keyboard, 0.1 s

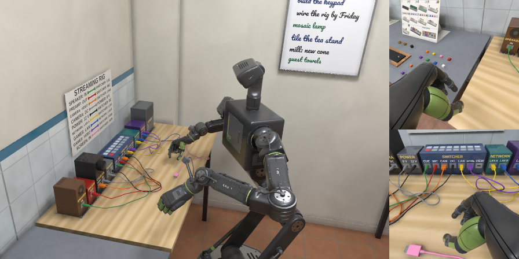R -81 958 1700, -26 80 -55, -89 2 45, 21, tips 15 22 124, 15 72 126, 6 43 74, -10 40 66, -21 39 59. L -85 844 1098, -29 87 39, 81 1 58, 10, tips 15 -29 124, 15 -65 126, 6 -43 74, -10 -40 66, -21 -39 59. Base. Camera 1826, 2 42 91, 100 -4 0

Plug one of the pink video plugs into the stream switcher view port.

R> d7 f3 s18 q4 x1 L> x1
